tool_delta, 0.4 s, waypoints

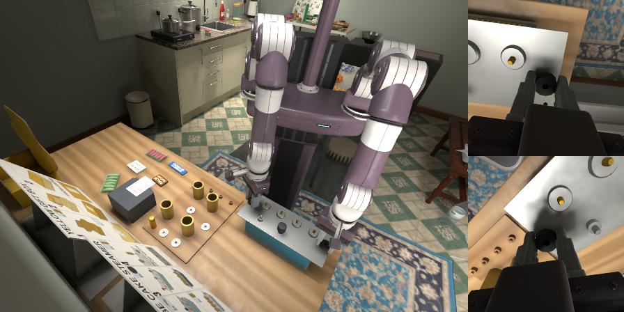R 103 640 535, 0 100 0, 40 0 -92, 28. L 317 644 381, 0 100 0, 77 0 -63, 29. Base. Camera 746, 4 64 77, 100 -6 0

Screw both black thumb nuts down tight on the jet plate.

R499501504500500537494 L500500500500500536494 B500500500
